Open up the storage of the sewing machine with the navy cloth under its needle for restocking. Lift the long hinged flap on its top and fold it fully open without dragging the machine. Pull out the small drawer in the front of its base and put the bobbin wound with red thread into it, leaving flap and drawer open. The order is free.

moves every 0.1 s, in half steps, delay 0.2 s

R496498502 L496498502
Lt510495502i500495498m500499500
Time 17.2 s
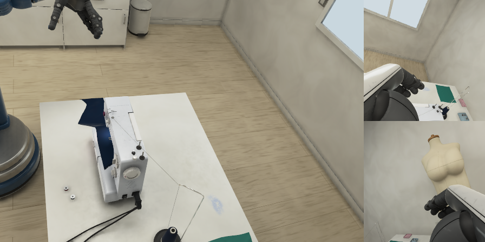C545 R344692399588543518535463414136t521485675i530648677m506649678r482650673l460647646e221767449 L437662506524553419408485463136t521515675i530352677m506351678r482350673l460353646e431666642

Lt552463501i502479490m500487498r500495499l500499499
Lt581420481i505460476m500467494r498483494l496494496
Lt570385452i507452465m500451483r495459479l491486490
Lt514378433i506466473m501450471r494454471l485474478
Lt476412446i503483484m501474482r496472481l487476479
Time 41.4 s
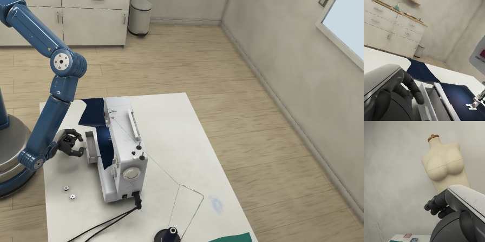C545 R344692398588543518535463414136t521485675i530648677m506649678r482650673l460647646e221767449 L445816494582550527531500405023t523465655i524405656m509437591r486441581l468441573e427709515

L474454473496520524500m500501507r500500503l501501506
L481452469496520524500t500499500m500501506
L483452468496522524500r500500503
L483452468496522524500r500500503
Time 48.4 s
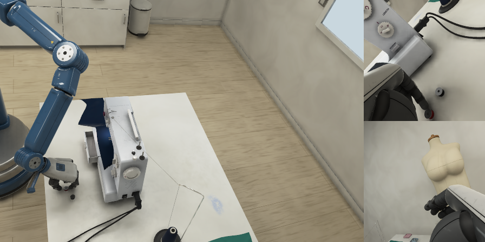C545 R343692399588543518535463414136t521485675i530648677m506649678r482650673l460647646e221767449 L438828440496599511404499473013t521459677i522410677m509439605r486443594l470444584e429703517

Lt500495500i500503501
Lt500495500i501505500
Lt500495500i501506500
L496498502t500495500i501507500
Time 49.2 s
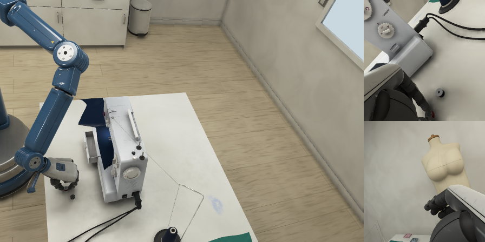C545 R344692398588543518535463414136t521485675i530648677m506649678r482650673l460647646e221767449 L438827440496599511404499473003t521451677i522414680m509439606r486443594l470444584e429703517

L498456501m500500495r500500496l501499496
L496464502t499505502i499495502m500499504r500500504l500500504
L498478501t499503502i499498502
L498492501t500499501i500500501l500501505
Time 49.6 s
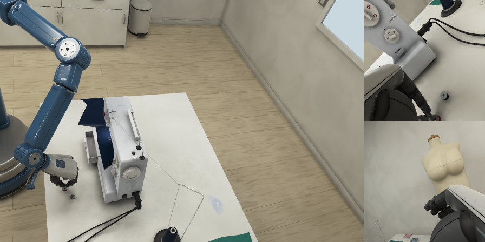C545 R344692399588543518535463414136t521485675i530648677m506649678r482650673l460647646e221767449 L438821440495599511404498473000t522443675i523423676m509438600r486443589l470444580e431699519

Li501505500
Lt500495500i501505500
Lt499496500i500504500
Lt500496499i500504499m500500499r500500499l500500499
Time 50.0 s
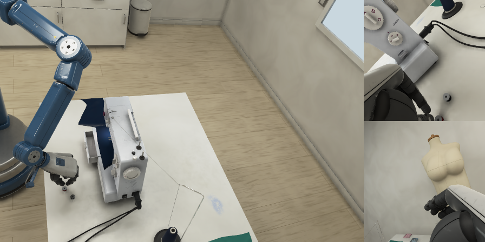C545 R344692398588543518535463414136t521485675i530648677m506649678r482650673l460647646e221767449 L438818440495599511404498473000t522444676i523422678m509438605r486443594l470445585e431698519

Lt501495498i501505498m500500498r500500498l500500498
L496498500t500501499i500499499m500500499r500500499l500500499
L493500499t500511500i499489500m500500501r500500501l501500500
L491504500t500515500i498484500l501500501
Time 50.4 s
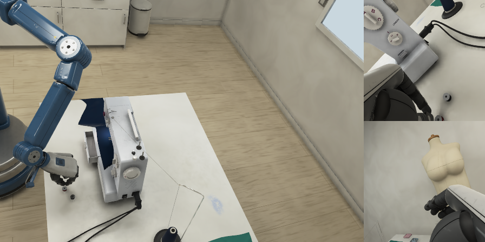C545 R344692399588543518535463414136t521485675i530648677m506649678r482650673l460647646e221767449 L438818440495599511404498473000t522442676i523425678m509438604r486443592l469445583e431698519

L491504500t500515500i498485500
L494506501t500509500i499492500l500500501
L494506501
L496508502
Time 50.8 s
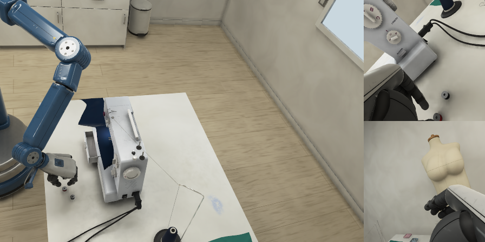C545 R344692398588543518535463414136t521485675i530648677m506649678r482650673l460647646e221767449 L437820439495599511404498473013t521457676i522409678m509438605r486443593l470445584e430698519

L496510502
L498512501
L496514502
L498516501
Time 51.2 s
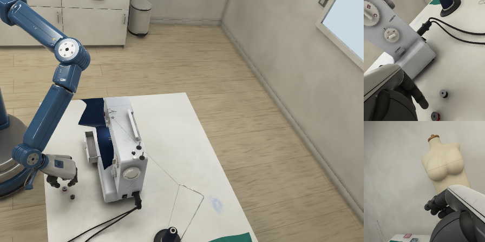C545 R344692399588543518535463414136t521485675i530648677m506649678r482650673l460647646e221767449 L436822439495599511404498473015t521460676i522408678m509438605r486443594l470445585e430700518

L498518501
L498518501
L496516502
L496512502
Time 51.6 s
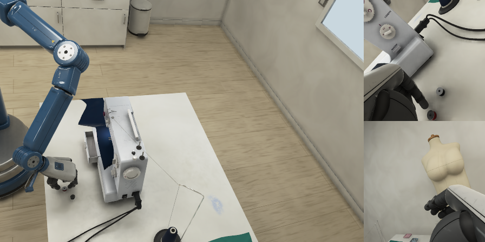C545 R344692399588543518535463414136t521485675i530648677m506649678r482650673l460647646e221767449 L436826439495599511404498473015t521460676i522408678m509438605r486443594l470445585e429702517

L499508503
hold
Li500498500
hold
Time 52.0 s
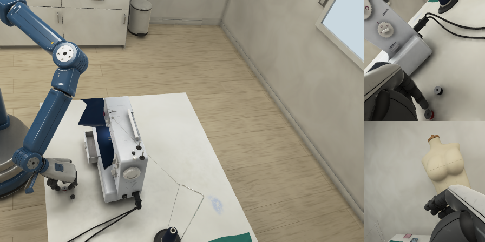C545 R343692399588543518535463414136t521485675i530648677m506649678r482650673l460647646e221767449 L436828439496599511404499473015t521460676i522409678m509438605r486443594l470445585e428703516

hold
L496504502i500496501
L496502502t500496500i500500501
L498500501i500501501
L498500501t500496500i500503500
Lt500496500i501504500
Li501504500
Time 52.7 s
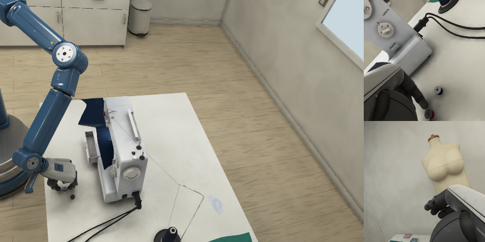C545 R343692399588543518535463414136t521485675i530648677m506649678r482650673l460647646e221767449 L436828439496599511404499473012t521457676i522409678m509438605r486443594l470445585e428704516

Lt500497500i501504500
Lt500497500i501505500
Lt500497500i501506500
Lt499497500i500506500
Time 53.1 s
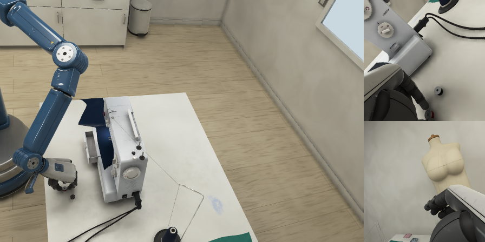C545 R344692399588543518535463414136t521485675i530648677m506649678r482650673l460647646e221767449 L437828439496599511404499473007t522453676i522411678m509438605r486443594l470445585e428703516

L496502502t500496500i501507499
Lt500498499i501506498
L496500502t501495498i502509497m500500496r500500496l501499497
L496494502l501499496
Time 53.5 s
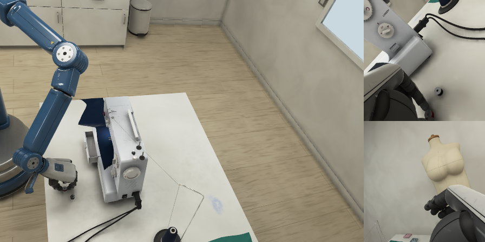C545 R343692399588543518535463414136t521485675i530648677m506649678r482650673l460647646e221767449 L437828439496599511404499473004t521451677i522413679m509438605r486443594l470445585e428703516

L496486502t501493498i501507498m500500495r500500496
L497478504m500500495r500500496l501499496
L497474504i500504499r500500496
L498472501t500499500i500502500m500500496r500500496l500499497
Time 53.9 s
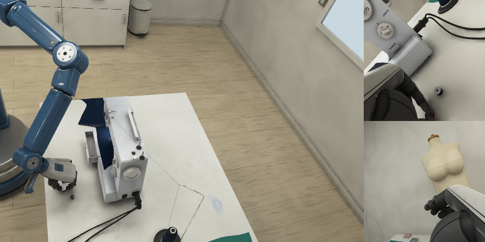C545 R344692398588543518535463414136t521485675i530648677m506649678r482650673l460647646e221767449 L436827439495599511404499473002t522450676i523417678m509438601r486443590l470444581e429703516

L497466499m500500496r499499496l500500497
L498462501t499505502i499496502m499501509r499500508l500502507
L498466501t499501502i499498502
Lt499499501i500501501r500500508
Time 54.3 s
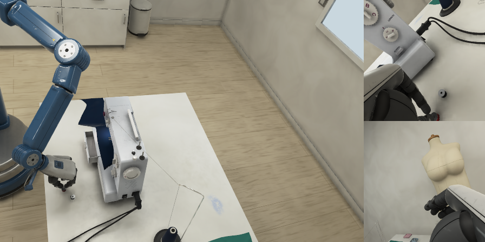C545 R344692399588543518535463414136t521485675i530648677m506649678r482650673l460647646e221767449 L436822439495599511404498473000t522446675i523423677m509437596r486443585l470443577e430700518

L498492501t500495500i501505500
Lt500494500i501506500
hold
Lt500502500i500498499
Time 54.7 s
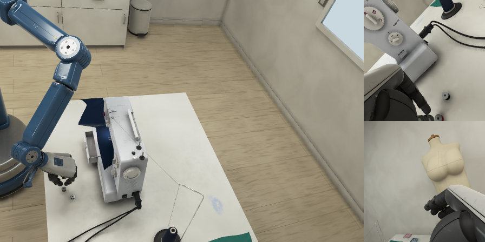C545 R344692399588543518535463414136t521485675i530648677m506649678r482650673l460647646e221767449 L436818439495599511404498473000t521446677i523422678m508438606r486443594l470445585e431698519

L496500502501502497500t500506500i498490501
L494502501502502495500t500510499i499491499
L493504499503502492500t500511500i498487500
L494502496502500490500t500511500i499490499
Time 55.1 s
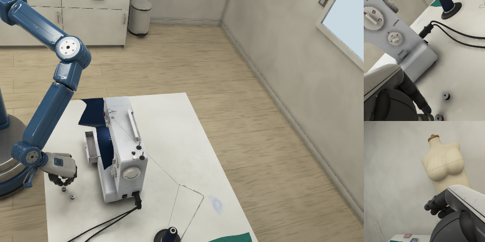C545 R344692399588543518535463414136t521485675i530648677m506649678r482650673l460647646e221767449 L436818439496599511404499473000t521445677i523422679m508438606r486443594l470445585e430698519

L492504497502500490500i499492500
L493506499503500492500
L496510500t500501500
L498512501
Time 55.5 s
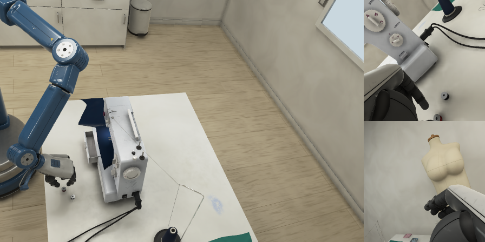C545 R344692398588543518535463414136t521485675i530648677m506649678r482650673l460647646e221767449 L436819438501599513404505474013t521458677i522409678m508438606r486443594l470445585e428699515

L497516504
L497516504
L498516501i501500500
L498516501m499500499
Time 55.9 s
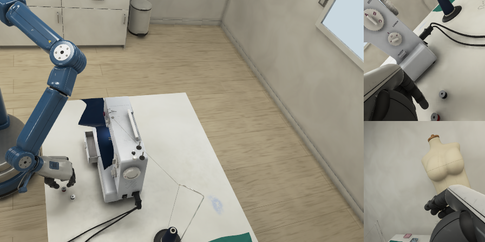C545 R344692399588543518535463414136t521485675i530648677m506649678r482650673l460647646e221767449 L436822438503599514404507474015t521459677i522409678m508438606r486443594l470445585e427701514

L498516501
L496514502
L498510501
L497506504i500499500
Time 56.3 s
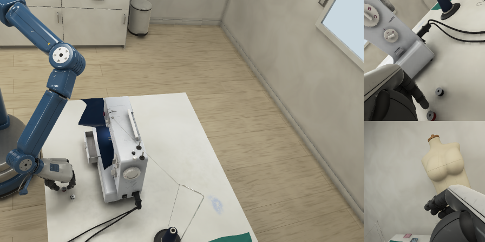C545 R344692399588543518535463414136t521485675i530648677m506649678r482650673l460647646e221767449 L436826438503599514404507474015t521459677i523409678m508438606r486443594l470445585e426703513

L499504503m499500500
hold
Li500499500
Lm499501500
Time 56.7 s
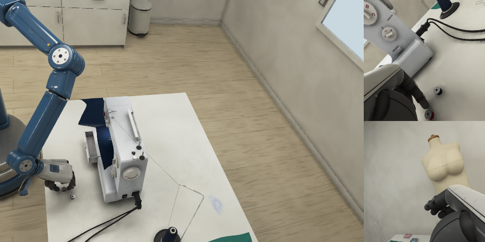C545 R343692399588543518535463414136t521485675i530648677m506649678r482650673l460647646e221767449 L435828438503599513404506474014t520459676i523409678m507438606r486443594l470445585e426704512

Lt502501500i501499500
Lt501497500i500502500
L499500503t501495500i501503500
Lt501496500
Lt501495500i501504500m499500500
Lt501495500i501504500
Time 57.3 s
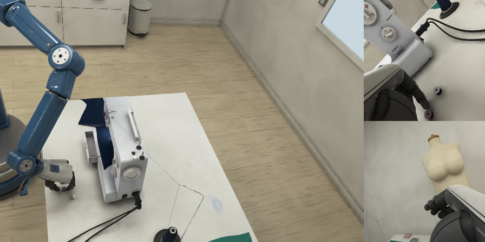C545 R343692399588543518535463414136t521485675i530648677m506649678r482650673l460647646e221767449 L435828438503599513404506474011t521457677i525411678m506439606r486443594l470445585e426704512

Li501504500
Lt501495500i501504500
Lt500495500i499504500
Lt501497500i498499500m501499500
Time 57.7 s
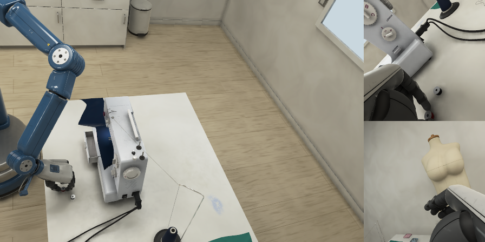C545 R343692399588543518535463414136t521485675i530648677m506649678r482650673l460647646e221767449 L435828438503599513404506474005t521453677i526415678m506439606r486443594l470445585e426704512

Lt501496499i498503499m501500499r500500499l500500499
Lt501493498i499506498m502500495r500500496l501500496
Lt501494498
L499500503499500503500t501492498i500507498m501500495r500500496l501499496
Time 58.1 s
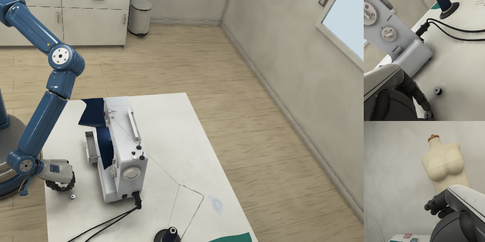C545 R343692399588543518535463414136t521485675i530648677m506649678r482650673l460647646e221767449 L435828438503599513404506474004t521452677i525416678m507438605r486443593l470445584e426704512

L499502503498500505500i500506498m501500496r500500496l501499496
L502502504497500508500t501493498m501500496r500500496
L502502504497500508500m501500496r500499496l500499497
Lt501493498i500506498m501500496r500499496l500499497
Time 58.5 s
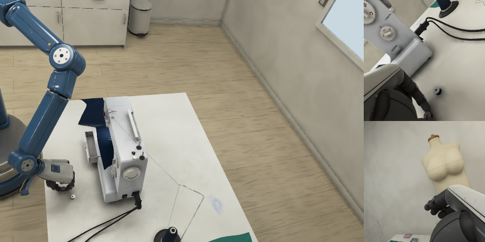C545 R344692399588543518535463414136t521485675i530648677m506649678r482650673l460647646e221767449 L436828438500599513403504474002t520451677i524417678m508438599r486443588l470444579e426704513

Lm500500496l500499497
Lm500499496r499499497l500499498
hold
Lt500493498r499498499l500499499
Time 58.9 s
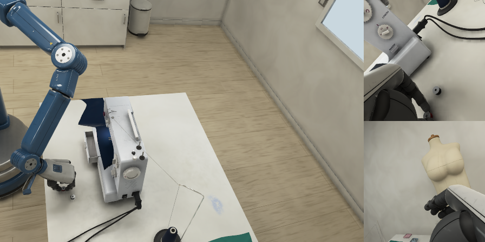C545 R343692399588543518535463414136t521485675i530648677m506649678r482650673l460647646e221767449 L436828438498599512403501474003t520452677i523417678m509438594r486442583l470443575e427704515

L497498504
L497494504
L496490502
L498484501t500494499i500505499
L498480501t501497500i500503500m500500502r500500501l501501501
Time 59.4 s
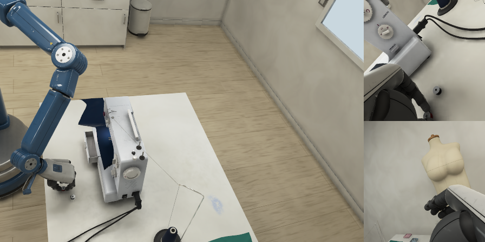C545 R344692399588543518535463414136t521485675i530648677m506649678r482650673l460647646e221767449 L436828438498599512403501474003t519452676i523417678m509437592r485441582l469441574e428704515

L498476501t502500500i499499500m500500503r500500502l501501502
L496470502t502500500m500500504r500500503l501501503
L498462501t501500501i499499501m500501512r500502511l501502510e499480498
L498466501t500499501
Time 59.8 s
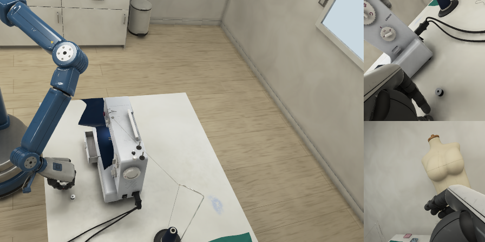C545 R344692399588543518535463414136t521485675i530648677m506649678r482650673l460647646e221767449 L436825438498599512403501474000t520447676i523421677m509437593r486441583l469442575e428702516

Lt500498501i500501501
Lt500496500i501505500
L498498501t500495500
L498496501i501505500
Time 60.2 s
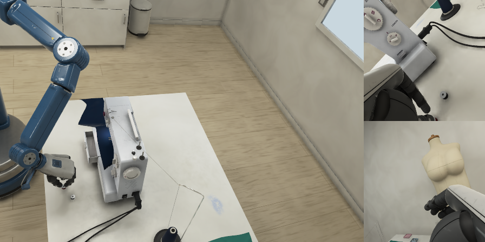C545 R343692399588543518535463414136t521485675i530648677m506649678r482650673l460647646e221767449 L436819438498599512403501474000t521446677i523420678m509438605r486443594l470444585e429698517

Lt500498499i500502499l500500499
Lt500496498i500505498m500500498r500500498l500500498
L496498506497500499500t500500499i500500499m500500499
L495500509495500498500t500509500i499491500r500500499l501500500
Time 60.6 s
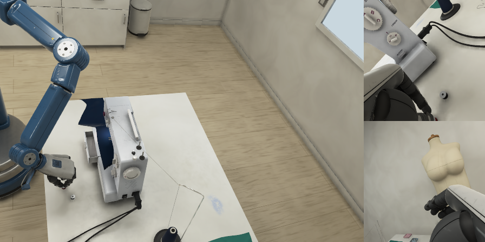C545 R344692398588543518535463414136t521485675i530648677m506649678r482650673l460647646e221767449 L436820438497599512403501474000t521443677i523424679m509438605r486443594l470444585e429698517

L495500513495500498500t500516501i498485500m499500502r500500501l500500501
L493500514495500498500t500515500i498485500r500500502
L494502511495500498500t500509500
L494504511495498498500
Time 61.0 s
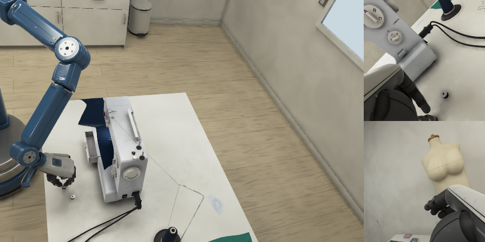C545 R344692399588543518535463414136t521485675i530648677m506649678r482650673l460647646e221767449 L435820439498600509403501474001t521450676i523417678m509438605r486443593l470444584e430698518

L495506509
L496510506497500499500
L497512504i500499500
L497512504
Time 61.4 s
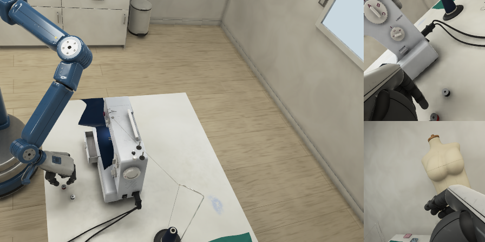C545 R344692399588543518535463414136t521485675i530648677m506649678r482650673l460647646e221767449 L435821441499600506404501473014t521459676i522409678m509438606r486443594l469444584e432699521

L498512501
L498514501i500499500m499500499
L498516501
L497514504i501499500
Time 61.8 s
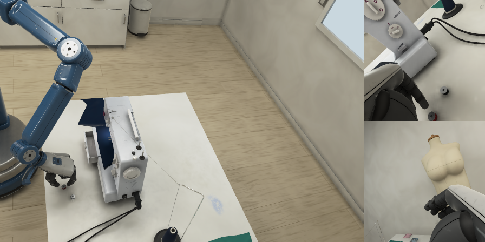C545 R344692399588543518535463414136t521485675i530648677m506649678r482650673l460647646e221767449 L435824441499600505404501474015t521459676i522408678m508438606r486443594l469444584e431700520

L497510504
L499506503m499501500
L498502501
L498500501
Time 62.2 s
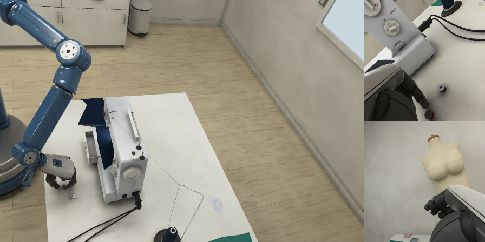C545 R344692398588543518535463414136t521485675i530648677m506649678r482650673l460647646e221767449 L435828441499600505404501474015t521459676i523408677m508438605r486443594l469444584e431702520

Li500500501m499500500
Lm498500500
Lt501497500i500500499m500500499r500500499
Lt501492499i500504499m501500496r500499497l501500498
L497500504t501490498i500507498m502501495r500500496l501499496
Lt501493498i499505499m501500495r500500496
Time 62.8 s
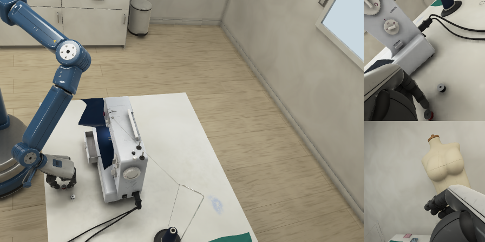C545 R343692399588543518535463414136t521485675i530648677m506649678r482650673l460647646e221767449 L435828441499600505404501474013t521458676i524409677m507438605r486443594l469444584e430703519

Lm501500495r500500496l501499496
Lt500499500i499500500m500500496r500500496l501499497
Lm500500496r500499496l500499497
Li499500500m501500496r500499496l500499497
